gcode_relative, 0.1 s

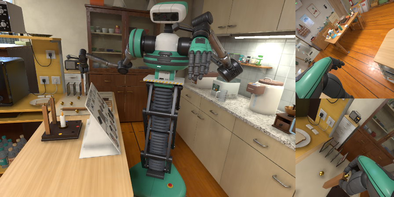R -49 -704 1068, -2 -1 -100, -83 -55 2, 4, tips 16 34 124, 16 61 126, 7 45 63, -10 42 56, -22 42 51. L 535 167 1268, 0 0 -100, -100 0 0, 96, tips 15 12 123, 21 -106 124, 4 -106 125, -13 -107 122, -28 -104 102. Base. Camera 1182 142 1367, -93 -20 -32, -23 97 6

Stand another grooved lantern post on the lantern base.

T1 G91 G1 X20.6 Y10.6 Z0.4 A0.0 B0.1 C3.3 S0.0
